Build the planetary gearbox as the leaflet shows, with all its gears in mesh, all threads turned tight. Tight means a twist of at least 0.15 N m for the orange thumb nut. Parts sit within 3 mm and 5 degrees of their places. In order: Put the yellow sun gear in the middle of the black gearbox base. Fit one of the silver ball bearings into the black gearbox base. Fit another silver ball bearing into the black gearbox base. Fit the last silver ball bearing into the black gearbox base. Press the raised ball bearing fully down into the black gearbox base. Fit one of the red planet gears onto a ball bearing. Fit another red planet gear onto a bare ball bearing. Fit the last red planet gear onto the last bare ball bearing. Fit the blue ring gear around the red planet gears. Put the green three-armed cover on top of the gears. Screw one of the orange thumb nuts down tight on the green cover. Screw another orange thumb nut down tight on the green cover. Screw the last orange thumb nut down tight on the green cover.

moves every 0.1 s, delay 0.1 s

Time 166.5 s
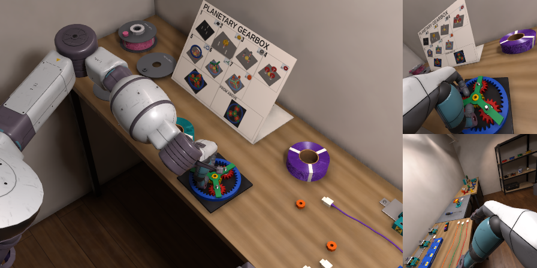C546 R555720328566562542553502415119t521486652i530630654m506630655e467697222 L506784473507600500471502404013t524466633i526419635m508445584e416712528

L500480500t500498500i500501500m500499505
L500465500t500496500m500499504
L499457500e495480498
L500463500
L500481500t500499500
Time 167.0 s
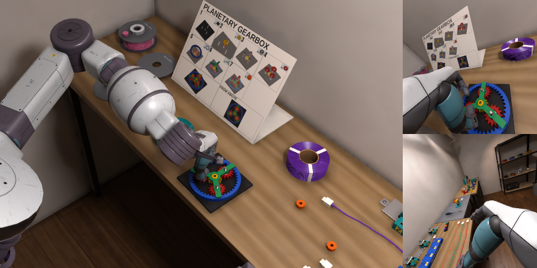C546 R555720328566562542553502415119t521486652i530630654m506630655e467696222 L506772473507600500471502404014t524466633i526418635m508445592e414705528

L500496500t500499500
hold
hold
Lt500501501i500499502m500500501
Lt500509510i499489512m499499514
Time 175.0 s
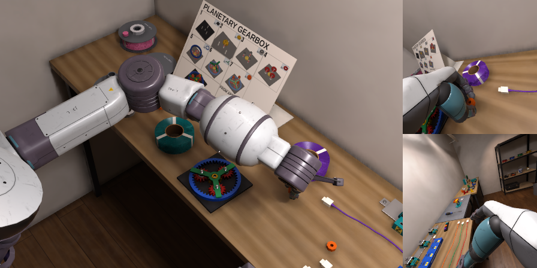C546 R555720328566562542553502415119t521486652i530630654m506630655e467696222 L563772453501600501491501400017t522461653i534424654m509424654e464705488

L453498525500483501500e475462516
L453500525499482501500e475469516
L453501525499482502500e475482520
L453501526500482502500e475494524
L456501525500483502500e476499524
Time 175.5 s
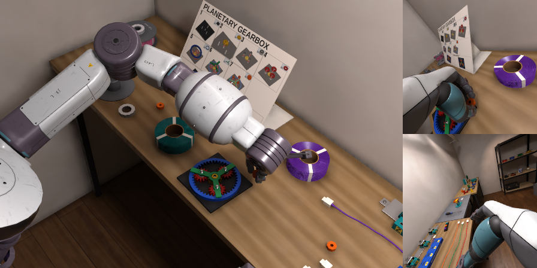C546 R555720328566562542553502415119t521486652i530630654m506630655e467696222 L539770466501600500522500402017t522461653i534424654m509424654e450688498

L461502522500483501500e478498520
L470505516500483501500e485492510
L481509510500485501500e494491501
L492508504500489501500e500496498
L497506501e503501498
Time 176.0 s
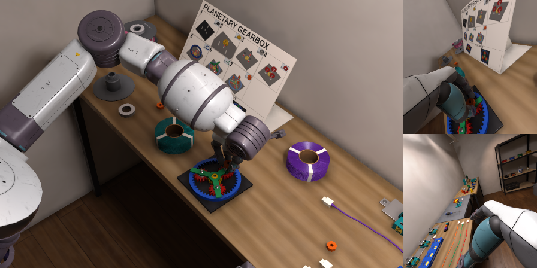C546 R555719328566562542553502415119t521486652i530630654m506630655e467696222 L521772475501600500549500413017t522461653i534424654m509424654e440686506

L499503501500498501500
hold
hold
hold
hold
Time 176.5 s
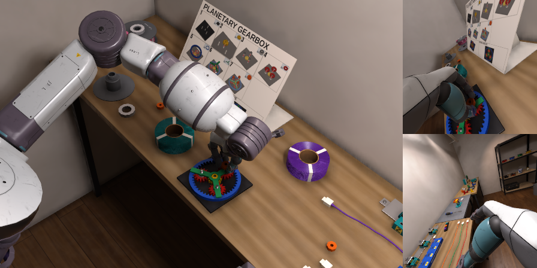C546 R555720328566562542553502415119t521486652i530630654m506630655e467696222 L520774476500600500554500416017t522461653i534424654m509424654e441686505

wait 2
L499500501
L499501501
L499502500
L500503500
L500503500
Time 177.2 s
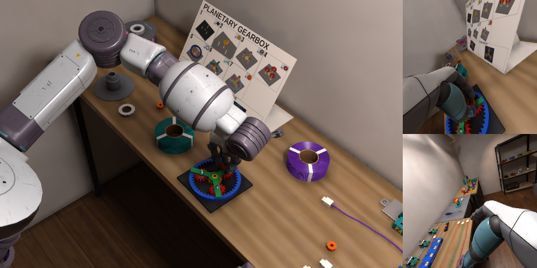C546 R555720328566562542553502415119t521486652i530630654m506630655e467696222 L520774476500600500554500416017t522461653i534424654m509424654e441686505

L500503500
hold
hold
L500501500500522501500
L500501500500544501500t502484495i499508498m499505498e477492515
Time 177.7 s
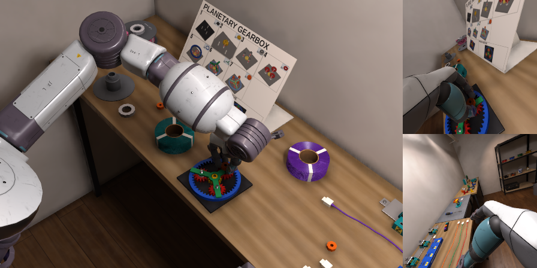C546 R555720328566562542553502415119t521486652i530630654m506630655e467696222 L520775476500600500552500414017t522461653i534424654m509425654e441687506

L498501500500554500500t502484495m499506498
L498501500500555500500t502483495i498509497e459506532
L499501501499555500500i498510497m500506498e452519539
L499501501499555500500e447531542
L499501502499554499500
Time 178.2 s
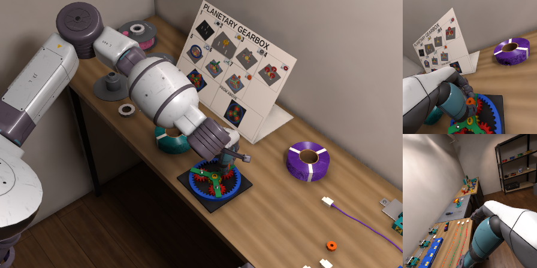C546 R555720328566562542553502415119t521486652i530630654m506630655e467696222 L520775476498600501459500409015t524460653i534423654m508426653e424688518

L499501502499554499500t499485495e445523531
L499501501499550499500
L499501501499546499500e458514518
L500501501498542499500
L500501501498539500500e476510509
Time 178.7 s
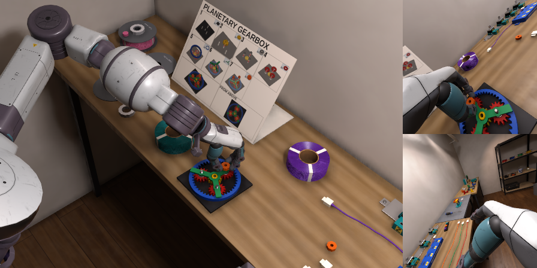C546 R555720328566562542553502415119t521486652i530630654m506630655e467696222 L519775476500600502403500475015t524459653i534423654m508426654e400699531

L500501501498536500500
L500501501499534500500t498485496
L500501501499533500500e496510503
L500501501499532500500e501517503
L500500501499532501500e506531504
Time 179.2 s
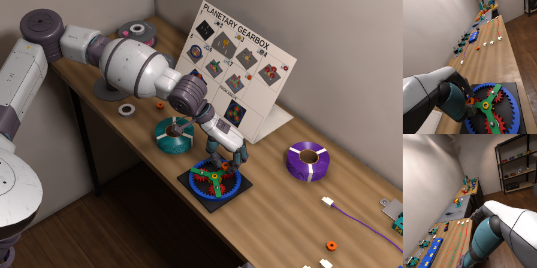C546 R555720328566562542553502415119t521486652i530630654m506630655e467696222 L519775477501600502407500537015t523460653i534423654m508426654e393703534

L500501501499534501500e512537502
L501501501499536501500
L501501500499538501500t497485495
L501501500500543501500e532513491
L501501500500547501500
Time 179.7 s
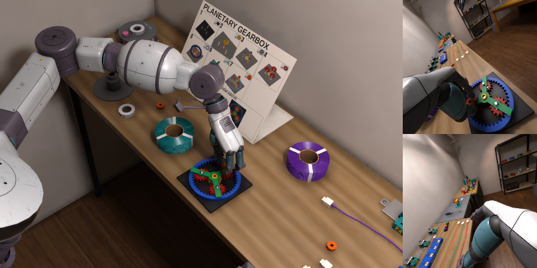C546 R555720328566562542553502415119t521486652i530630654m506630655e467696222 L520775477501600500447500585015t523459653i534423654m508425654e400717535

L501500500500551501500e549506481
L501500500501553501500
L501501500501554501500e554499473
L501501499502555501500e553492470
L501500499502555501500e549489469
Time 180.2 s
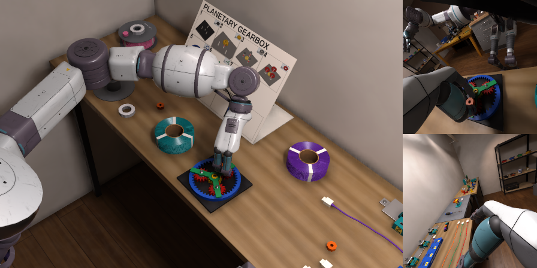C546 R555720328566562542552502415119t521486652i530630654m506630655e468696222 L520776477502600498537501593015t521460653i534424654m508425654e423721526

L501500499502555501500e542486470
L501501498503555501500e537468469
L501500498503555501500t499487496i499508497m500505498e531450469
L500500498503555501500t500495499i499503499m500502500e523446469
L500500499503553500500t500501500i500499500m500499500e514456476
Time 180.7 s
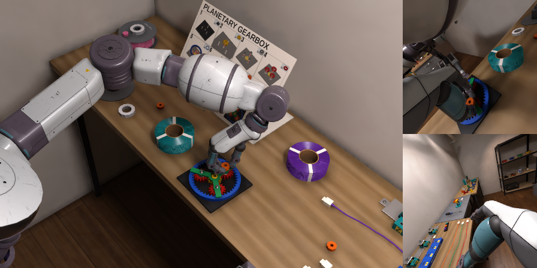C546 R555720328566562542552502415119t521486652i530630654m506630655e468696222 L520776476501600498598500521015t522460653i534424654m508426653e442709511

L500498499502537500500
L500496500502515500500t499501500i499500500m500498500
L500496502502485500500t499501500i499500500m500498500e500499500
L500497502501460500500t500502500i500499500m500497501e496503505
L500499502500447500500t500506500i500495500m500494501
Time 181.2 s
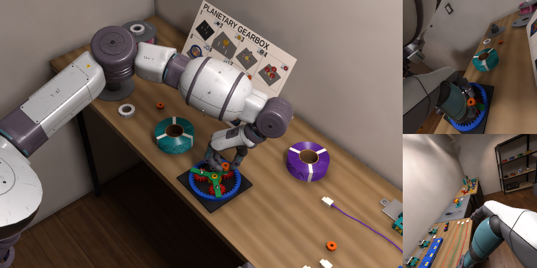C546 R555720328566562542553502415119t521486652i530630654m506630655e467696222 L520774476500600500600500495019t521462653i534421655m508424654e446697505

L500500502500444500500i500494500m500494501e482510519
L500500503500443500500i500496500e473503523
L499499503499443500500i500499500m501497500
L499499502499444499500
L498500502499444499500
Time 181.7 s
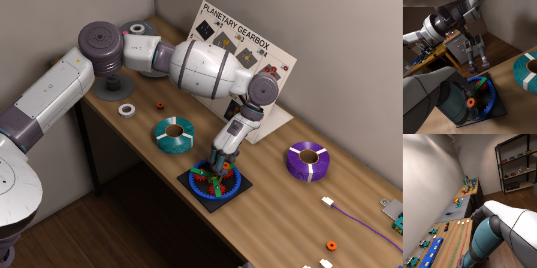C546 R555720328566562542553502415119t521486652i530630654m506630655e467696222 L520774476500600501558499581031t521468653i534416655m509417655e435700515

L499499501499443499500
L499499501499443499500e444498528
L498499500499446499500e445490522
L498499500499449498500e451482515
L499499500499453498500
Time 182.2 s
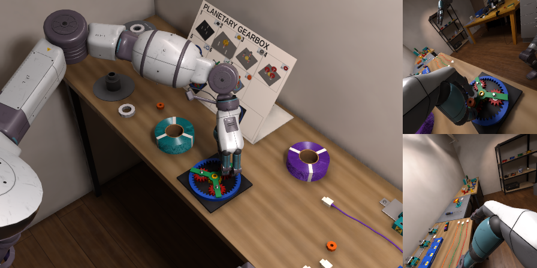C546 R555720328566562542553502415119t521486652i530630654m506630655e467696222 L520775477499600501464498593031t521468653i534416655m509416655e410700528

L499499500499459498500e469471502
L499500499499464498500
L499499499500467498500
L499500499501470499500e496451481
L500499499501473499500
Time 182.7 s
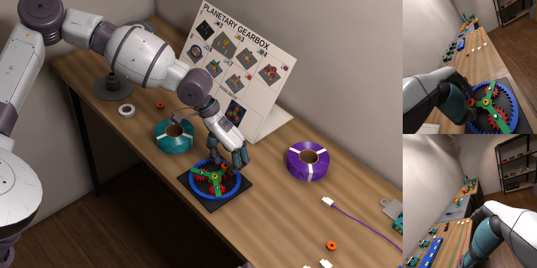C546 R555720328566562542553502415119t521486652i530630654m506630655e467696222 L520775477500600500413500549031t521468653i534416655m509416655e397685528

L500499499501482499500e502466483
hold
L499501502
L500500502500500500500
hold
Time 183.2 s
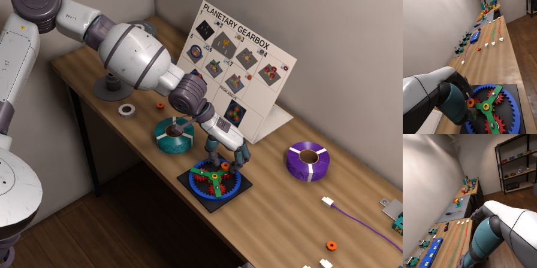C546 R555720328566562542553502415119t521486652i530630654m506630655e467696222 L519774477500600501404500530031t521468653i534416655m509416655e398671522

hold
hold
hold
L500502500t500496500i500504500m500504500
L501503500t500495500i500506500m500505500e500507504
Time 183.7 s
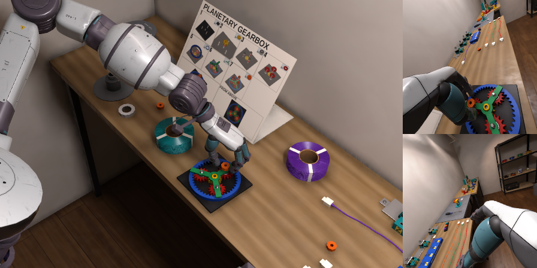C546 R555720328566562542553502415119t521486652i530630654m506630655e467696222 L520774477500600501404500530031t521468653i534416655m509416655e398671522

L501503499t500495500i500506500m500505500e499511506
Lt500496500i500506500m500506500e497512507
L500500500500503500500t500501500i500501500m500501500
L500500500500507500500t500496499i500502499m500501499e496521511
L501500500500516500500t501491497i499503498m499503498e495542519
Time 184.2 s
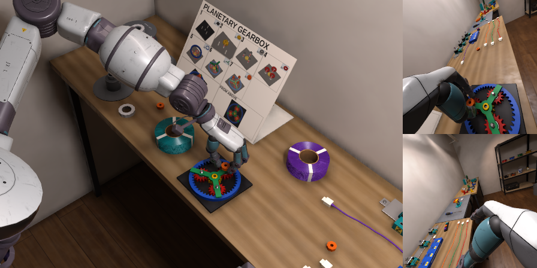C546 R555720328566562542553502415119t521486652i530630654m506630655e467696222 L520775477500600501405500532020t522464653i534423655m509423655e397676524

L500501501499524500500e497553521
L500501502499529500500t501489497i499504499m499504498
L501500501500533500500t500489497i499505499m500505498
L501500501500536501500t499488497i499506498
L501500501500539501500t499487496i499507498m500506498e528525497
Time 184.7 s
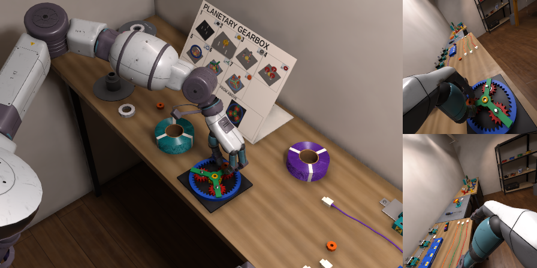C546 R555720328566562542553502415119t521486652i530630654m506630655e467696222 L520775477501600501430500572016t523461652i533424654m509423654e398697532

L501500501500545501500
L502500500500551500500t499486496i499508498m500507497e544515486
L502500500500553501500
L502500499500553501500e553506475
L502500499501554501500
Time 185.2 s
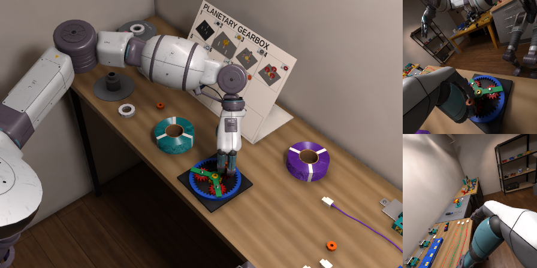C546 R555720328566562542552502415119t521486652i530630654m506630655e467696222 L520775477501600500508500600016t522460652i533425654m509423654e416708528

L501500498501554501500e549498470
L501500498502553501500e546489469
L501500498502553501500
L501500498502554501500e533492473
L501500497502554501500t500490497i499504498m500505498e526485475
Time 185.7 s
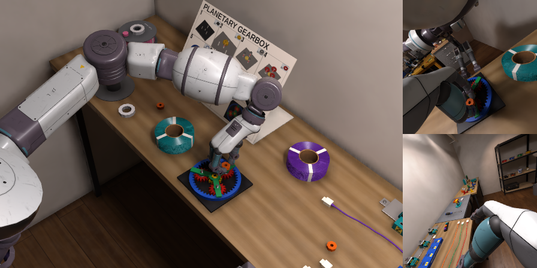C546 R555720328566562542552502415119t521486652i530630654m506630655e468696222 L520775477501600499586500551016t522461653i533426654m509424653e438707514

L500500497502554501500t500497500i500501500m500501500e519469475
L499499497502549501500t500501500i500499500m500499500e511470481
L499497498502530500500
L500497499502507500500i500499500m500499500
L500497501501480500500t499500500i500499500m500498500e499500501
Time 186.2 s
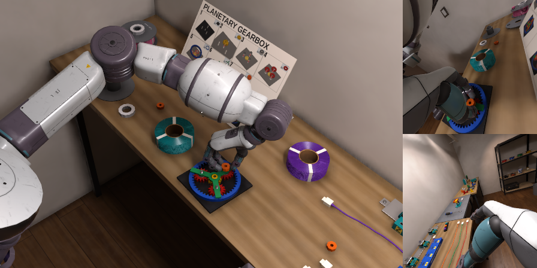C546 R555720328566562542553502415119t521486652i530630654m506630655e467696222 L520775476500600500598500480019t523463653i534424654m509422654e446697505

L500499501500460500500t499503500i500497500m500496500
L501500502500451500500t499504500i500496500m500496500e489508512
L501501501500450500500i500495500e484505515
L501499501499450500500i500496500m500498500
L500499501499449500500t500501500i500497500e471504524
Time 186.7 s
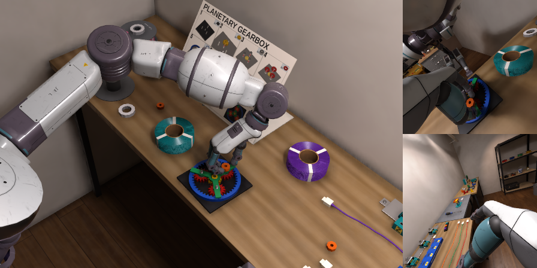C546 R555720328566562542553502415119t521486652i530630654m506630655e467696222 L520775476500600501587499550027t522466653i534419654m509418654e442699509

L499500501499449500500t500501500m500499500
L499499501499449499500m500499501
L499499501499449499500
L499500501499449499500
L499501500499449499500e451498524
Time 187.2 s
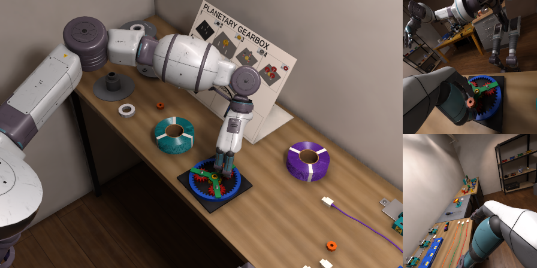C546 R555720328566562542553502415119t521486652i530630654m506630655e467696222 L520774477499600502514498599030t521467653i534417654m509416655e424701522

L499501500499450498500i500499501e451489519
L499500500499453498500
L499500499499456498500e462478508
L499500499499470498500
L500499499499487498500
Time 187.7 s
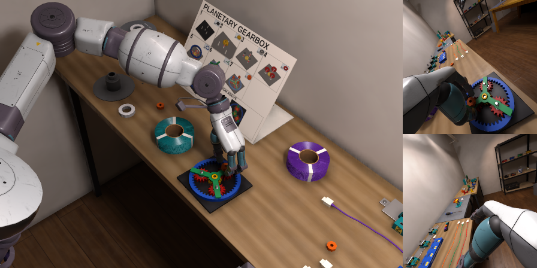C546 R555719328566562542553502415119t521486652i530630654m506630655e467696222 L520775477499600501436499577031t521467653i534416655m509416655e403695530

L500501500
hold
Li500503500m500501500
L500500499500497500500t500496501i500506500m500505500
L500501498500493500500i500507500
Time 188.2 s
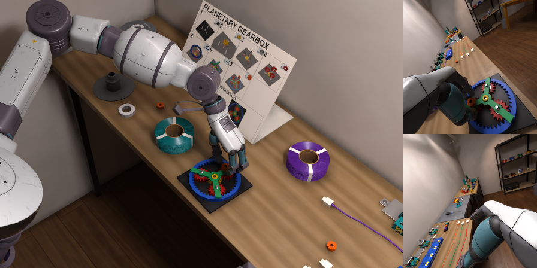C546 R555720328566562542553502415119t521486652i530630654m506630655e467696222 L520775477500600500432500573030t521467653i534417655m509417655e400693530

L500501498500491500500t500496500i500506499m500505500e496500501
L500500500500492500500t500494500m500505500
L500501500500497500500t500495499i500503499m500502499e497507503
L501500500500503499500t501491497i499505499m499504498e500510503
L501500501500514500500t501490497i499506499e505524505
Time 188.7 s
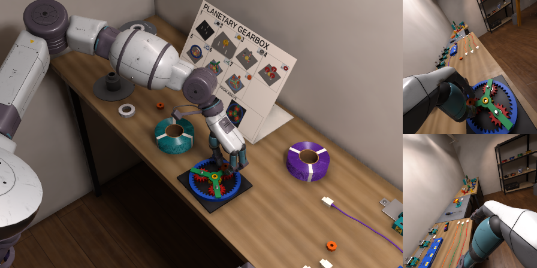C546 R555720328566562542553502415119t521486652i530630654m506630655e467696222 L520775476500600500425500566018t522462654i534424654m509423654e398693531

L501500501500524500500t501488496i499506498m500504498
L501500501500531500500t500488497i499507498e520523499
L501500501500539500500t500486496i499508497m500504498
L501500500500548501500t500485495i498509497m499505498e542516487
L501500500500552501500e550511481
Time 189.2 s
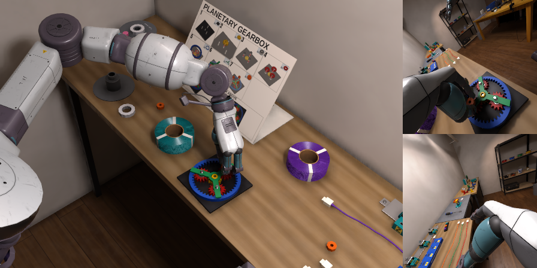C546 R555720328566562542553502415119t521486652i530630654m506630655e467696222 L520776477501600500468500595015t522460653i534424654m509424653e406705531

L502500500501553501500i498510497m500506498e553505476
L502499499501554501500
L501499499501554501500e551501470
L501500499501553501500e545491469
L501499499502553501500e539487470
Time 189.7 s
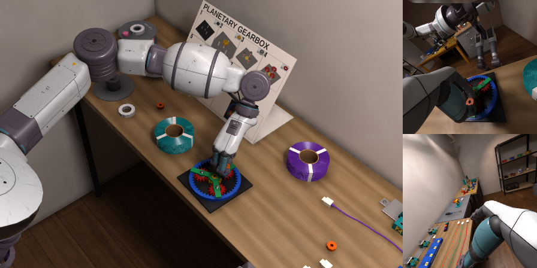C546 R555720328566562542552502415119t521486652i530630654m506630655e467696222 L520776477501600499558500581014t521459652i534425654m509424653e430709520

L500499499502554501500e533490473
L500500499502554500500t501488497i499508498m500505499e524487477
L500500499502553500500t500495499i500503499m500502499e518473477
L499499499502551500500t500500499i500499500m500499500e511469481
L499497500502534501500t500500499
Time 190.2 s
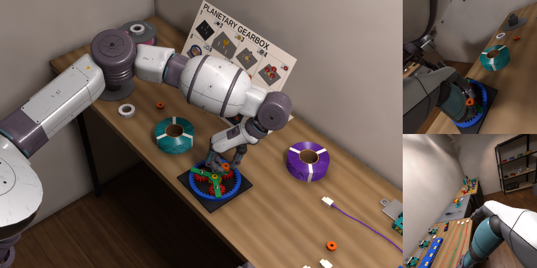C546 R555720328566562542553502415119t521486652i530630654m506630655e468696222 L520776476501600499600499500016t521461653i534425654m509425653e445702508

L500495500501512501500t500500499i499499500m500498500
L500497501501485500500i500499500
L500498501500464500500t500501500i500497500m500497500e496504505
L500500501500452500500t500505501i500493500m500495501
L501500501500450500500t500506501i500493500m500495501e485507515
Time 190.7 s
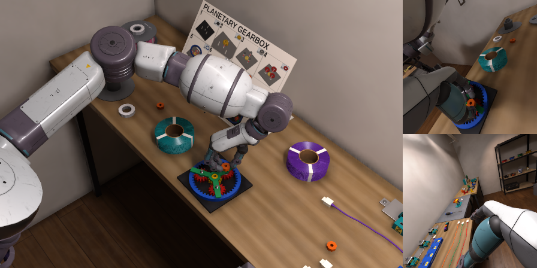C546 R555720328566562542553502415119t521486652i530630654m506630655e467696222 L520774476500600501599500513020t521462652i534422655m509421653e445698506

L500500501499450500500i500496500e479504519
L500499501499450500500m500498500
L500499501499449499500e467502526
L499501501499449499500m500499500e459510531
L499500501498449499500
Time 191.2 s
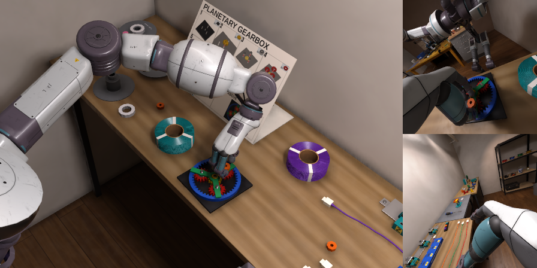C546 R555720328566562542553502415119t521486652i530630654m506630655e467696222 L521774477499600502551499586031t521468653i534416655m509417654e434700515

L499500500498450499500e451505529
L499499500499450499500e450494524
L499500499499450498500e451486519
L499501499499452498500
L499500499499454498500e461479509
